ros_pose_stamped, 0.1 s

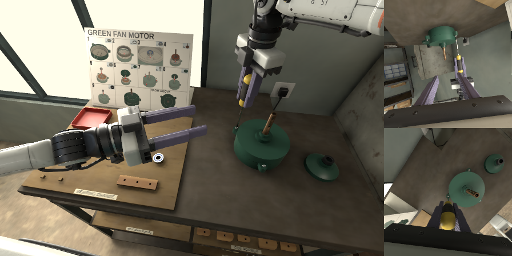R 593 -50 181, 1 0 -100, -84 -54 -1, 29. L 437 70 224, 54 -84 -6, 84 54 0, 60. Base. Head 12 49. Camera 146 16 533, 64 14 -75, 21 -98 0
right_pose: {position: {x: 0.5934, y: -0.0497, z: 0.1812}, orientation: {x: -0.877, y: 0.480, z: -0.002, w: 0.002}}
right_gripper: {position: 0.0289}
left_pose: {position: {x: 0.4370, y: 0.0697, z: 0.2243}, orientation: {x: 0.349, y: 0.640, z: -0.329, w: 0.600}}
left_gripper: {position: 0.0597}
base: {forward: 0.0000, left: 0.0000, turn_left: 0.000}
head: {pan: 0.210, tilt: 0.851}

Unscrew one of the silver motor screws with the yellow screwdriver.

right_pose: {position: {x: 0.5932, y: -0.0498, z: 0.1808}, orientation: {x: -0.733, y: 0.680, z: -0.001, w: 0.000}}
right_gripper: {position: 0.0000}
left_pose: {position: {x: 0.4370, y: 0.0696, z: 0.2243}, orientation: {x: 0.349, y: 0.640, z: -0.329, w: 0.600}}
